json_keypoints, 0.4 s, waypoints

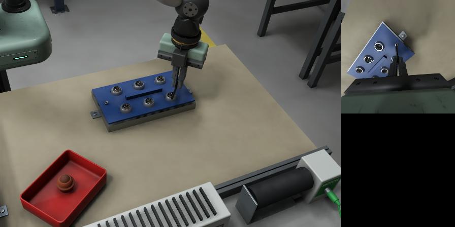R 487 452 73, 4 -5 -100, 66 75 -1, 4. Camera 1154 51 751, -60 36 -71, 42 90 9
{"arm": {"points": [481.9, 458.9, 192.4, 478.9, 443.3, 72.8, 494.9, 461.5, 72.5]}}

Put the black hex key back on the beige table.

{"arm": {"points": [483.7, 461.4, 199.2, 483.0, 446.7, 79.7, 494.4, 463.7, 79.3]}}
